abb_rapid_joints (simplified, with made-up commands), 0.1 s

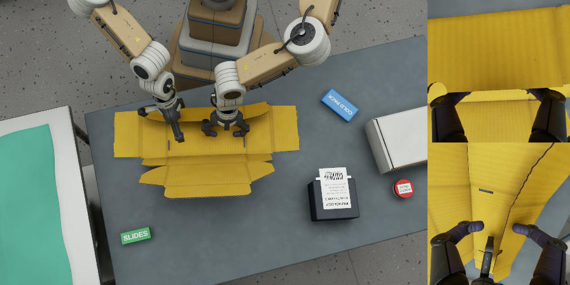R joints 94 -4 -118 65 -50 8 -38, 482 -16 45, 18 22 -96, -90 -35 -25, 45, tips 0 -32 130, 0 30 127. L joints 88 3 -115 71 -63 -7 82, 470 119 2, 21 4 -98, -21 98 -1, 46, tips 0 31 130, 0 -32 130. Torso joints 516. Base. Camera 805 156 1280, -23 -5 -97, -21 98 0
T_ROB_R: MoveAbsJ [93.9,-4.0,-118.0,64.8,-49.6,8.1,-38.2], v10, fine, tool0;
T_ROB_R: g_MoveTo 45.3;
T_ROB_R: Set_thumb [0.0,-32.3,130.0];
T_ROB_R: Set_index [0.0,29.7,127.4];
T_ROB_L: MoveAbsJ [88.2,2.6,-115.2,70.6,-62.7,-6.8,82.2], v10, fine, tool0;
T_ROB_L: g_MoveTo 46.1;
T_ROB_L: Set_thumb [0.0,30.8,129.6];
T_ROB_L: Set_index [0.0,-32.0,130.2];
Set_torso [515.8];
Set_base [0.0,0.0,0.0];

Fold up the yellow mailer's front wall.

T_ROB_R: MoveAbsJ [92.8,-5.0,-118.9,61.8,-48.7,8.8,-39.4], v150, fine, tool0;
T_ROB_R: g_MoveTo 42.5;
T_ROB_R: Set_thumb [0.0,-32.2,130.0];
T_ROB_R: Set_index [0.0,26.7,130.4];
T_ROB_L: MoveAbsJ [87.2,2.0,-115.8,69.3,-62.5,-6.5,81.8], v60, fine, tool0;
T_ROB_L: g_MoveTo 54.0;
T_ROB_L: Set_thumb [0.0,32.4,131.7];
T_ROB_L: Set_index [0.0,-36.9,134.3];
Set_base [-0.1,0.1,0.0];
